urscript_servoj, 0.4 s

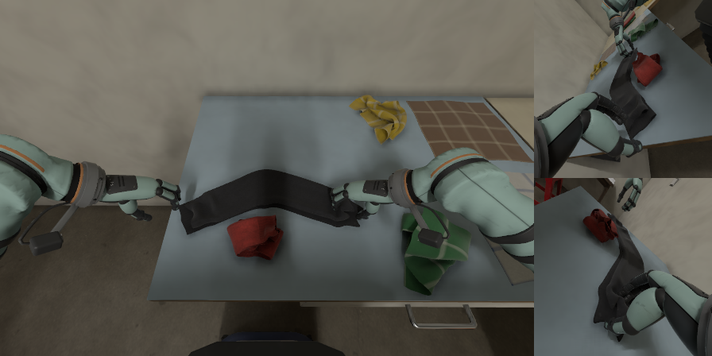R joints 34 60 -16 130 97 -84 16, 441 -175 142, 3 4 -100, 47 88 5, 37, tips 13 14 105, 18 64 105, 4 63 105. L joints 29 54 2 135 112 -103 23, 418 203 189, 3 -5 -100, -47 88 -6, 38, tips 13 -14 105, 17 -64 105, 4 -65 106. Torso joints 127. Base. Head 0 38. Camera 226 0 567, 58 0 -82, 0 -100 0
servoj([0.5896, 1.0421, -0.2717, 2.2725, 1.6948, -1.4597, 0.2857]) # right
rq_move(139) # right
set_thumb([0.013, 0.014, 0.105]) # right
set_index([0.018, 0.064, 0.105]) # right
set_middle([0.004, 0.063, 0.105]) # right
servoj([0.5117, 0.9511, 0.0406, 2.3554, 1.9504, -1.7898, 0.3976]) # left
rq_move(134) # left
set_thumb([0.013, -0.014, 0.105]) # left
set_index([0.017, -0.064, 0.105]) # left
set_middle([0.004, -0.065, 0.106]) # left
set_torso([0.127])
set_base([0.000, 0.000, 0.0000])
set_head([-0.0010, 0.6626])

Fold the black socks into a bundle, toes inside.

servoj([0.5873, 1.0333, -0.2797, 2.2613, 1.6854, -1.4579, 0.2754]) # right
rq_move(135) # right
set_index([0.018, 0.065, 0.106]) # right
set_middle([0.004, 0.065, 0.105]) # right
servoj([0.5135, 0.9498, 0.0370, 2.3524, 1.9493, -1.7906, 0.3976]) # left
set_thumb([0.013, -0.013, 0.105]) # left
set_index([0.018, -0.065, 0.106]) # left
set_base([0.000, 0.000, 0.0001])
set_head([0.0010, 0.6634])
